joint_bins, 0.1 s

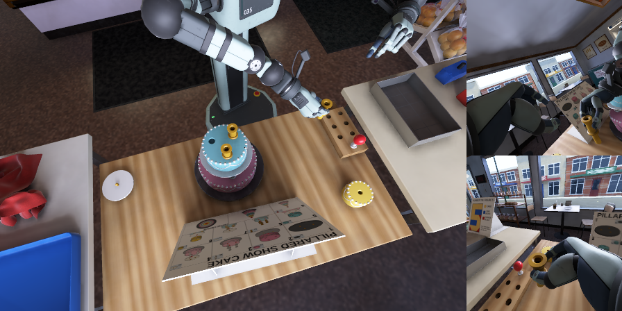R joints 125 33 42 115 8 26 12, 564 -39 243, 20 76 -62, 97 -25 1, 9, tips 13 23 104, 13 52 105, 5 37 54, -8 36 47. L joints 134 45 26 102 -34 -16 -45, 548 94 362, 13 -75 -64, -60 46 -66, 21, tips 13 -16 104, 13 -62 105, 5 -37 62, -8 -34 55. Torso joints 687. Base. Camera 775 -457 799, -37 17 -91, 52 85 -5

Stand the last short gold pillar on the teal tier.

141 141 123 132 132 118 125 0 128 128 128 128 128 128 128 128 128 128 128 128 128 128 128 128 128 128 128 66 128 128 128 128 128 128 128 128 128 128 128 128 128 128 128 128
